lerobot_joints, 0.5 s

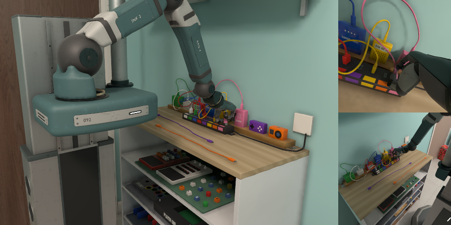R joints -93 52 103 -25 24, -3 632 35, -26 24 -94, 28 95 16, 1, tips 19 36 104, 18 60 108, 6 45 62. Torso joints 712. Base. Camera 813 -273 376, -78 58 -24, 60 80 1
{"j1.pos": -93.2, "j2.pos": 52.3, "j3.pos": 103.1, "j4.pos": -24.7, "j5.pos": 24.3, "grip.pos": 1, "thumb_x.pos": 19.2, "thumb_y.pos": 36.1, "thumb_z.pos": 103.8, "index_x.pos": 18.0, "index_y.pos": 59.6, "index_z.pos": 108.4, "middle_x.pos": 6.4, "middle_y.pos": 44.9, "middle_z.pos": 62.2, "t1.pos": 712.2, "forward.pos": 0.0, "left.pos": 0.0, "turn_left.pos": 0.0}

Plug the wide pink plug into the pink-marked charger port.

{"j1.pos": -93.0, "j2.pos": 51.6, "j3.pos": 101.2, "j4.pos": -18.0, "j5.pos": 18.3, "grip.pos": 0, "thumb_x.pos": 19.3, "thumb_y.pos": 45.8, "thumb_z.pos": 100.3, "index_x.pos": 20.4, "index_y.pos": 45.8, "index_z.pos": 100.9, "middle_x.pos": 6.4, "middle_y.pos": 44.9, "middle_z.pos": 62.3, "t1.pos": 712.1, "forward.pos": 0.0, "left.pos": 0.0, "turn_left.pos": 0.0}
